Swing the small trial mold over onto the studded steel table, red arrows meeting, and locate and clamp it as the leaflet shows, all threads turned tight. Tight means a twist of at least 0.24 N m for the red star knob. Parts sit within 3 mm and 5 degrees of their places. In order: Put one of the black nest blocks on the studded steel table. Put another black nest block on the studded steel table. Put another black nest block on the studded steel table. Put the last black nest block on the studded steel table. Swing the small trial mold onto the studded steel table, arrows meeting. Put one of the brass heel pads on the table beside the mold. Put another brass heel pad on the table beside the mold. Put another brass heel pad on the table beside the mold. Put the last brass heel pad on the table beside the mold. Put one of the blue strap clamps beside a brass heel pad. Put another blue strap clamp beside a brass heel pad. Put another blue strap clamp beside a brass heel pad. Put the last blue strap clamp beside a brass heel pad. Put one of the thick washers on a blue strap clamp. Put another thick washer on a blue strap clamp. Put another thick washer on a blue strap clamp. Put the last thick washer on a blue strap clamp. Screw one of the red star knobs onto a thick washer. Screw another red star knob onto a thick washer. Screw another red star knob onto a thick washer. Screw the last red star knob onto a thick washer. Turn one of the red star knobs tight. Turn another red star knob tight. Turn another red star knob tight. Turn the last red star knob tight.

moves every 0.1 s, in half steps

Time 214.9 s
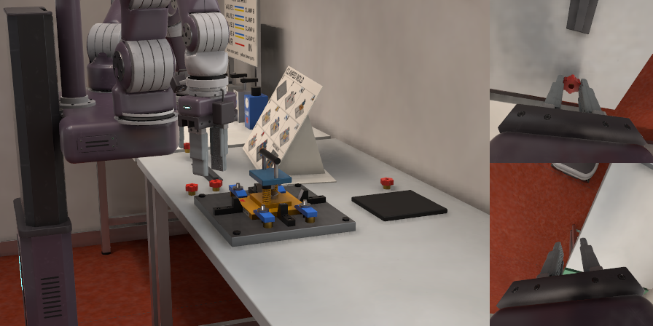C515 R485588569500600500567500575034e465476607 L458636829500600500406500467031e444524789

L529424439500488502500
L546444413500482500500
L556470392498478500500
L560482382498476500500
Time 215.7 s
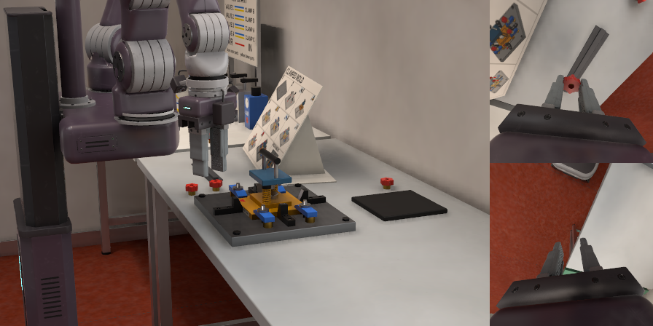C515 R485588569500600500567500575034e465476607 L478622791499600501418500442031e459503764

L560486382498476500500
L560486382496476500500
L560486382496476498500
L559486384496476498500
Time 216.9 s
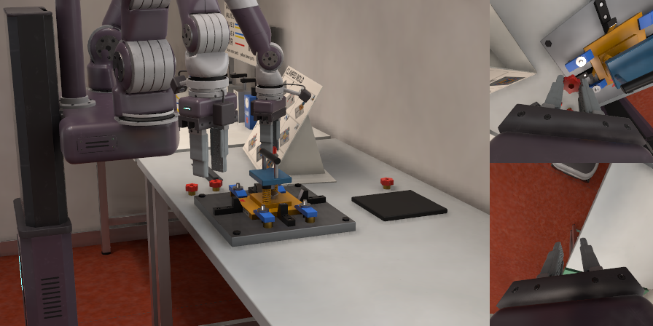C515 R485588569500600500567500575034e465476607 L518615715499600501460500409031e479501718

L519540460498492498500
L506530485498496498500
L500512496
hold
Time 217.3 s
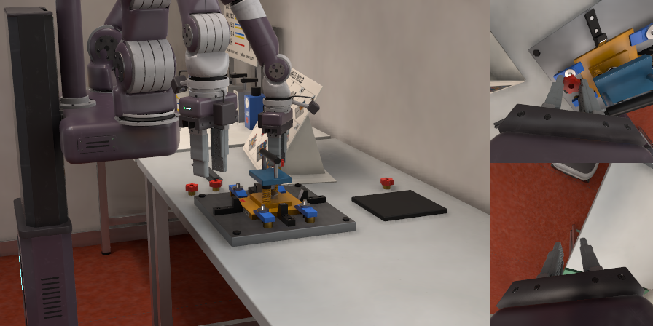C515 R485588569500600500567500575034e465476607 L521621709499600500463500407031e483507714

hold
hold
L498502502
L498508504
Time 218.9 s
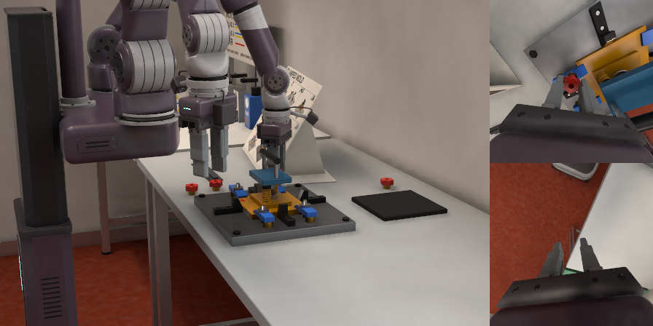C515 R485588569500600500567500575034e465476607 L521628710500600500463500407031e485511715

L498498502
hold
hold
hold
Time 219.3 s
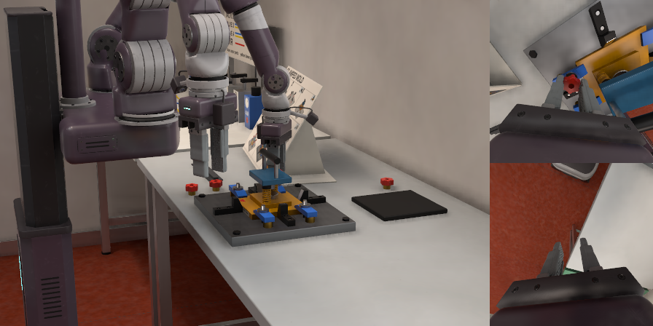C515 R485588569500600500567500575034e465476607 L521628710500600500463500407031e485511715

hold
hold
L498498502500548500500
L498498504500598500500
L498498504500618500500
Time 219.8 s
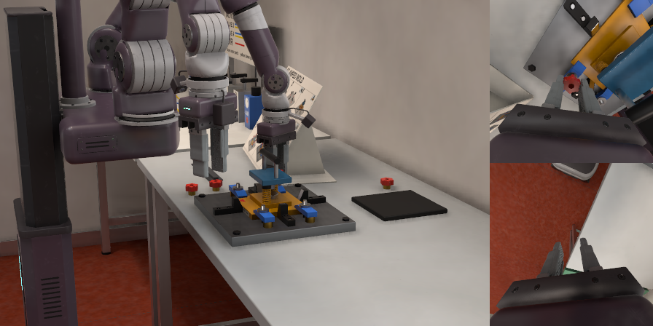C515 R485588569500600500567500575034e465476607 L521628710500600500425500434031e485511715

L498498504500618500500
L500498504500618500500
L500498504500620498500
L500498504500618498500
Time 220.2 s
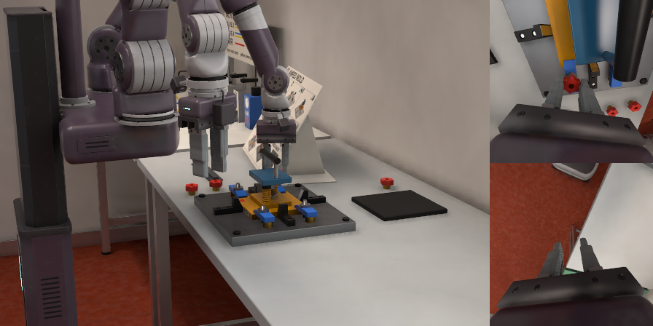C515 R485588569500600500567500575034e465476607 L521628710500600500400500504031e485511715

L502498504500620500500
L502498504500618498500
L502498502500620498500
L502498502500618498500
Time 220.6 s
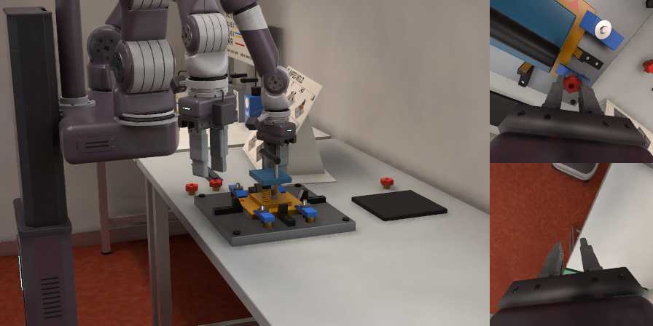C515 R485588569500600500567500575034e465476607 L520628710500600500440500580031e485512715

L502498502500620498500
L502498502500620498500
L502498500500620498500
L502498500500620498500
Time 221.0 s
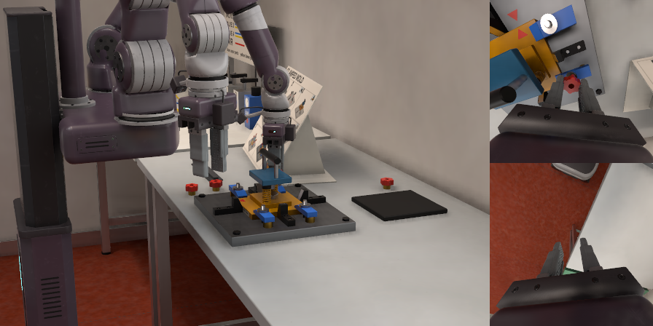C515 R485588569500600500567500575034e465476607 L520628710500600500524500597031e485512715

L502498500500620498500
L502498500500620498500
L500498500498620498500
L500498498498620498500
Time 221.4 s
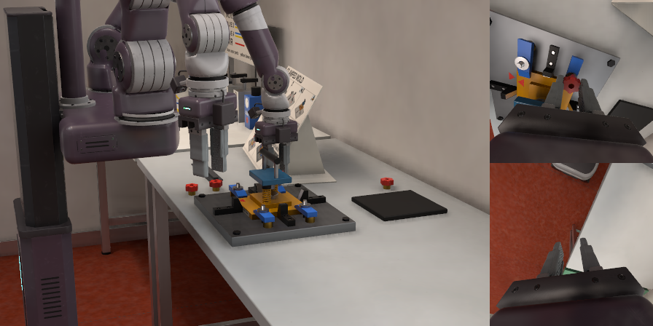C515 R485588569500600500567500575034e465476607 L520628710500600500595500532031e485512715

L500498498500618498500
L500498498500620498500
L498498500498620498500
L498498500498618498500
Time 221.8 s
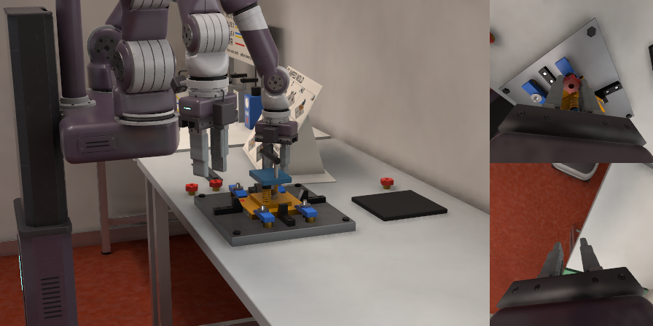C515 R485588569500600500567500575034e465476607 L521628710500600500585500447031e485512715

L498498500500618498500
L498498500500620500500
L498498500498612500511
L498498500498570498500
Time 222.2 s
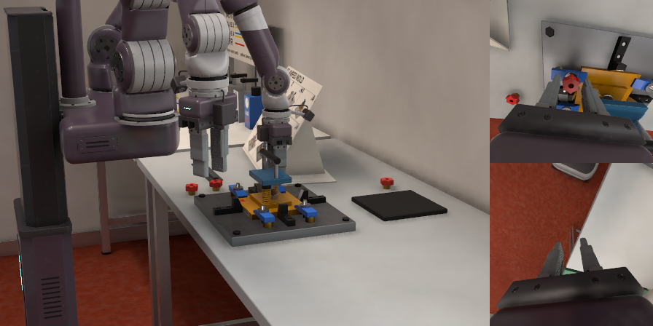C515 R485588569500600500567500575034e465476607 L521628710499600500519500402042e485512715

L498498502
L498500502500504500500
hold
L498498502
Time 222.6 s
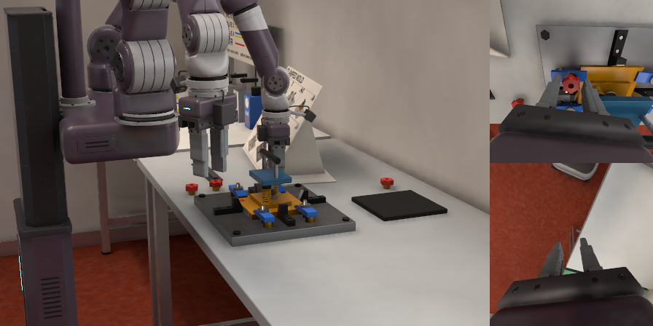C515 R485588569500600500567500575034e465476607 L521629710500600500514500401042e485512715

hold
L498494502
L498470502
L502446502500494498500
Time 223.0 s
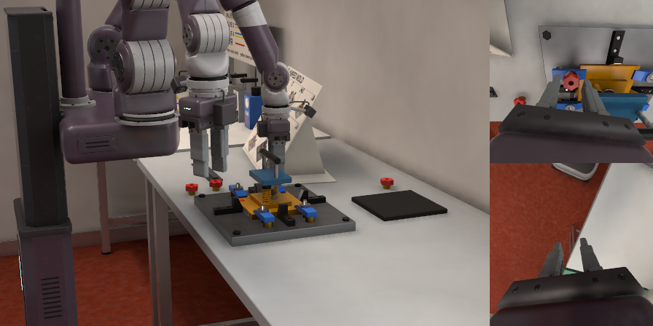C515 R486588569500600500567500575034e465476607 L521624710500600500515500401042e484510715

L516442502500476498500
L532458504500454500510
L549496510500434502500
L559530513500422502500
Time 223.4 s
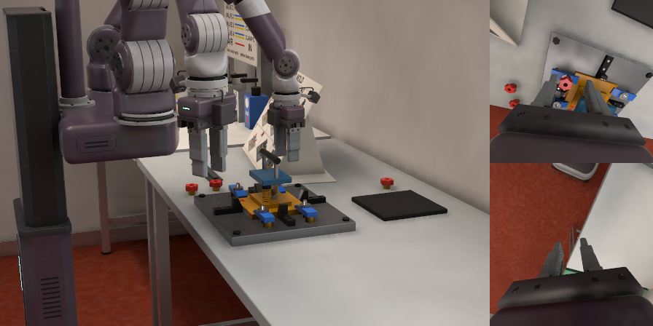C515 R485588569500600500567500575034e465476607 L527618711500600500544500410052e484507716

L563548511500418500500
L560552505500418500500
L550548487500422500500
L541544472500428498500
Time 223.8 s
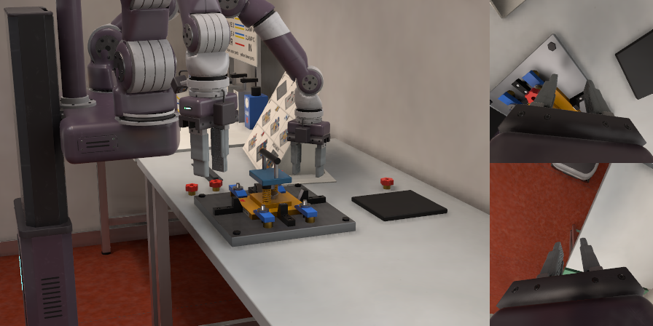C515 R486588569500600500567500575034e465476607 L541630711499600500590501456052e493522716

L530536469500440496500
L517528472500454498500
L508514483498476498500
hold
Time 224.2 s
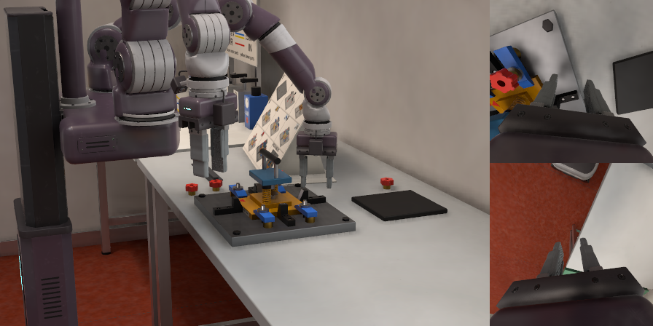C515 R485588569500600500567500575034e465476607 L545635705499600500599501483052e495529712

hold
hold
B501500500
B507496500
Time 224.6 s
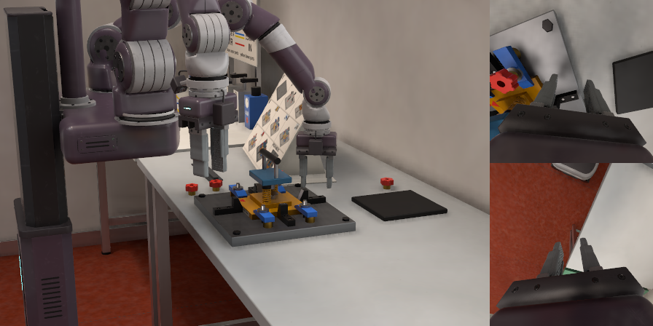C515 R486588569500600500567500575034e465476607 L545635706500600500598500483052e495529712

B519490500
B533483500
B544477500
B550474500
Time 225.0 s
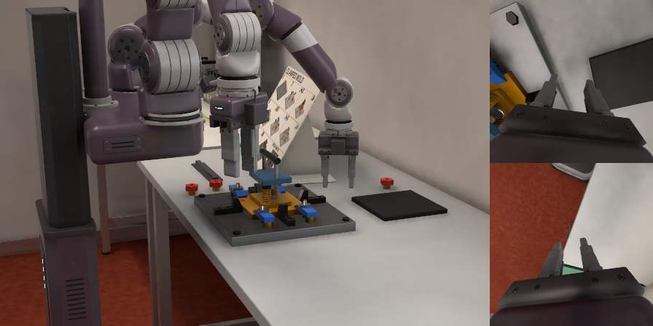C515 R502588566500600500567500575034e479476604 L561635703500600500598500483052e510530710

B551473500
B549474501
B540479501
B530484500
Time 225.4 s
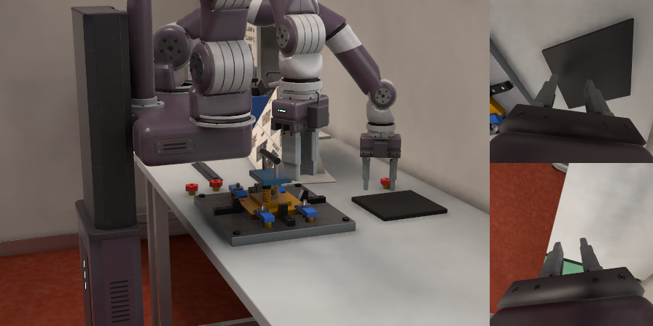C515 R525588562499600500566500575034e501476601 L584635699500600500598500483052e532529706

B517491500
hold
hold
hold
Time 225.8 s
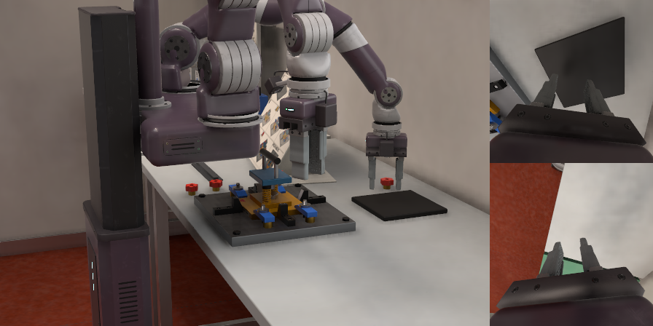C515 R526588562500600500567500575034e506476600 L585635699500600500598500483052e536529706

hold
hold
hold
hold
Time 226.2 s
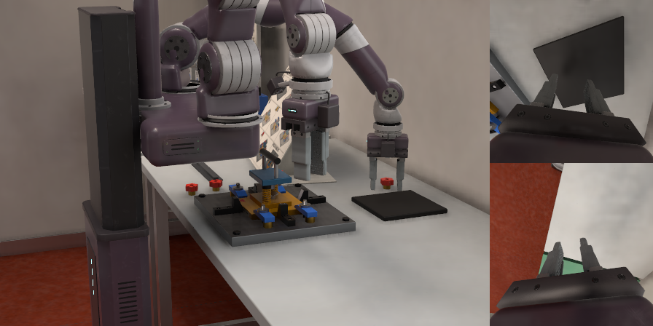C515 R527588562499600500566500575034e506476600 L586635699500600500598500483052e537529706

hold
hold
hold
L503498525500480500500
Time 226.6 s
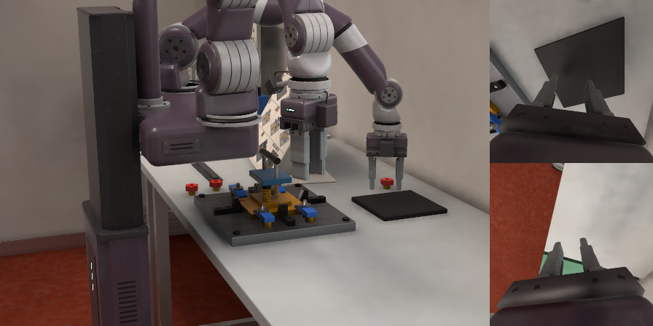C515 R527588562500600500566500575034e506476600 L586635699500600500598500483052e537529706

L506496551500458500500
L510494574500438500500
L512494590500426500500
L513494596500420500500
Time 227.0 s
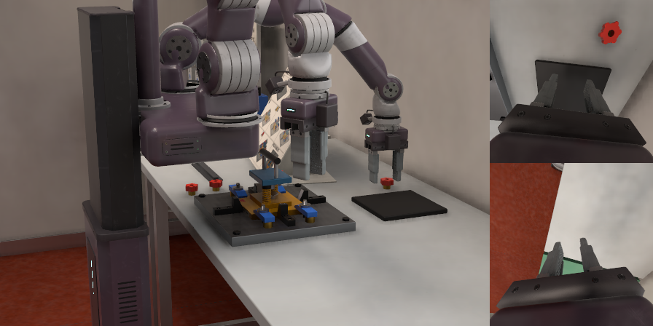C515 R527588562500600500566500575034e506476600 L589634716500600500595500532052e538530714

L513494598500416500500
L513494596500418500500
L512494590500426500500
L508496573502440500500
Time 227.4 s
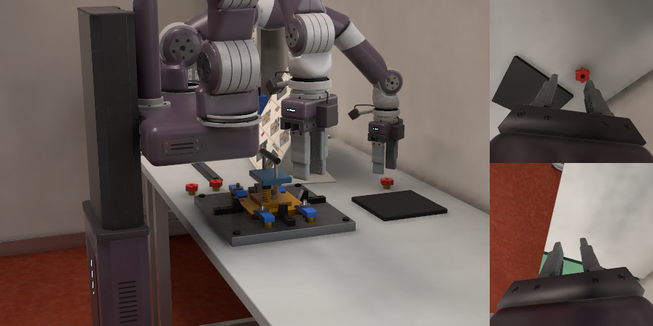C515 R527588562500600500566500575034e506476600 L592633736500600499562501579052e538533726

L506496555502454500500
L503496528502476498500
L499498510500492498500
hold
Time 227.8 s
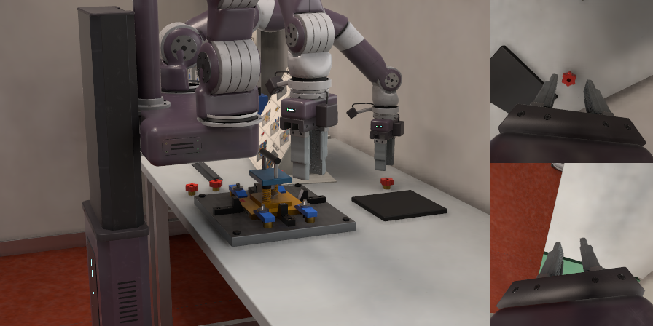C515 R527588562500600500566500575034e506476600 L593633741500600500548500588052e538534730

L498498500
L500502498
L503514494
L507528489
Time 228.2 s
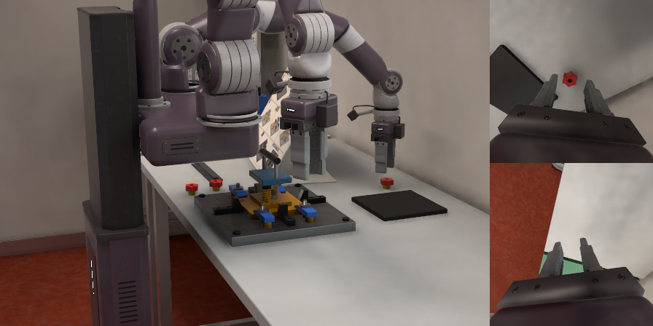C515 R527588562500600500566500575034e506476600 L593634740500600500548500588052e538536730

L505534491500500500500
L500534496
L498526502
L498518502
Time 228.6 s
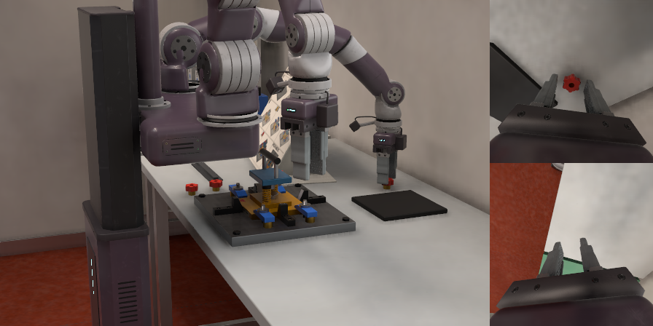C515 R527588562500600500566500575034e506476600 L594642739500600500548500588052e540543729

hold
hold
L498498502
L498500502500500500460
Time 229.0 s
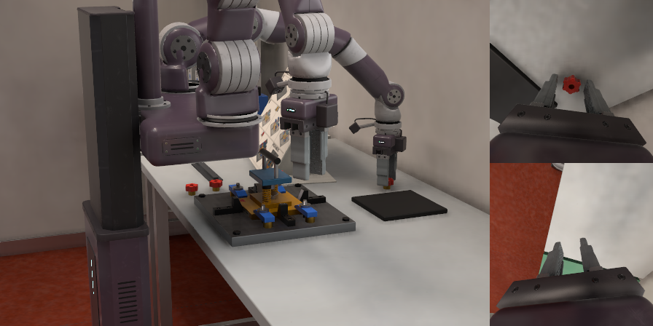C515 R527588562500600500566500575034e506476600 L594643739500600500548500588052e540544729

L498500502500500500460
L498498500500500500460
L498498500500500500490
L498496502500500500490
L498498502500500500490
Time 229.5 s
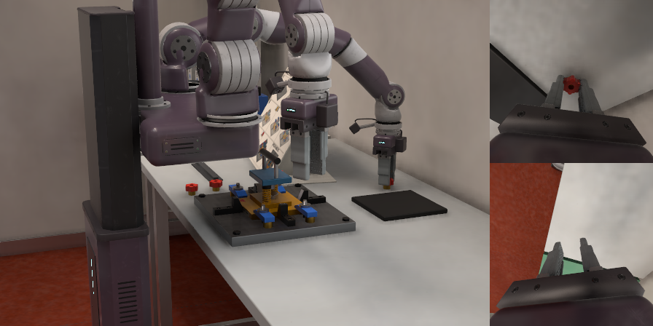C515 R527588562500600500566500575034e506476600 L594643739499600500548500588031e540544729

hold
hold
hold
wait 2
L498468500
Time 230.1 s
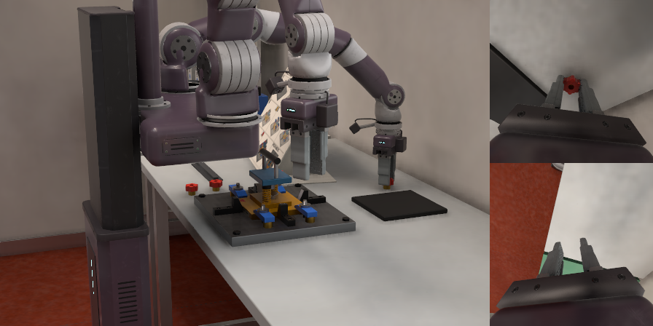C515 R527588562500600500566500575034e506476600 L594643739499600500548500588031e540544729

L498438500500496498500
L497418494500480498500
L494416483500462500500
L493432471498440502500
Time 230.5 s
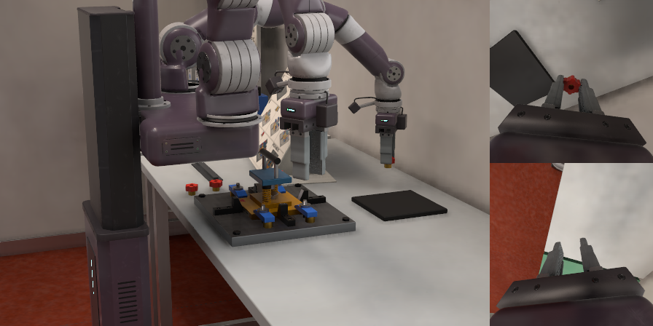C515 R527588562500600500566500575034e506476600 L594626737501600501530499595031e537531728

L492456463498422502500
L492470461498412502500
L492472461498410502500
L492472461498412502500
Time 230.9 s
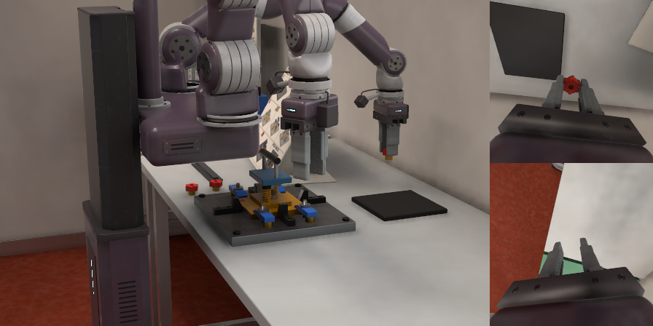C515 R527588562500600500566500575034e506476600 L593620729500600500474500597031e536524723

L492472461500412502500
L492474461500414500500
L492476465500420500500
L493480471498434500500
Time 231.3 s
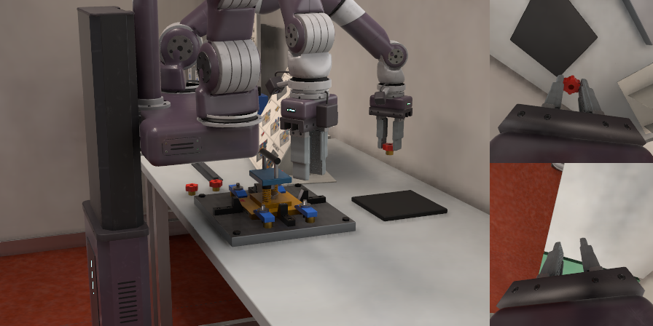C515 R527588562500600500566500575034e506476600 L592615720500600501418499558031e534519718

L494484479498452500500
L495490489498474500500
hold
hold
L498498502500500500500
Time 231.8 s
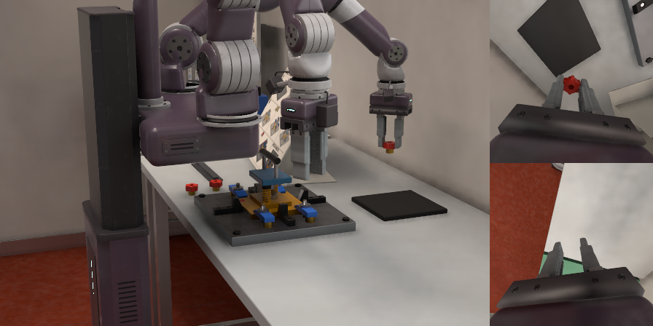C515 R527588562500600500566500575034e506476600 L591613718500600500410500543031e534517717

L498498502
hold
B493499500
L498498502 B482497500
B469495500
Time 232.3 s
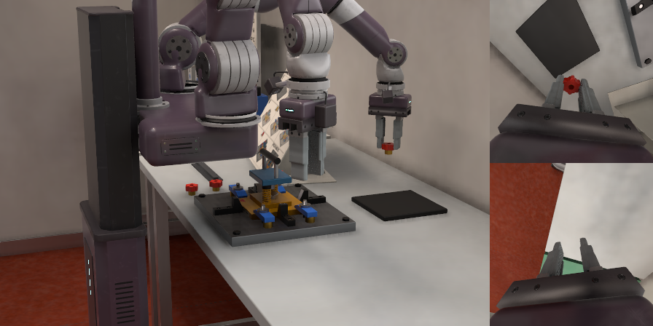C515 R525588561499600500566501575034e503476598 L589614717499600500410500543031e531517715

B457493500
B448492500
B441491499
B437491499
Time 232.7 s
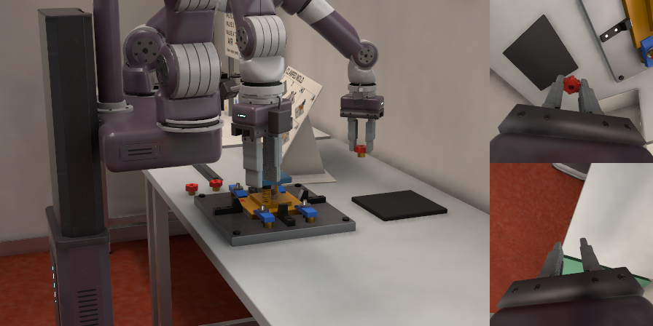C515 R504588550500600500567500575034e484476588 L569613706500600500410500544031e512517705

B436491500
B439491500
B445491500
B452492500
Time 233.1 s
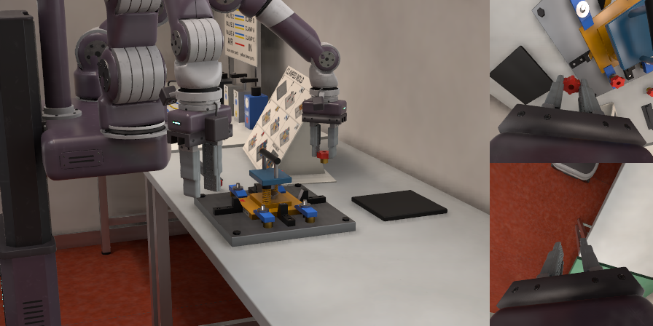C515 R481588539500600500567500575034e461476577 L545613694500600500410500544031e488518693

B463494500
B475497499
B488499499
hold
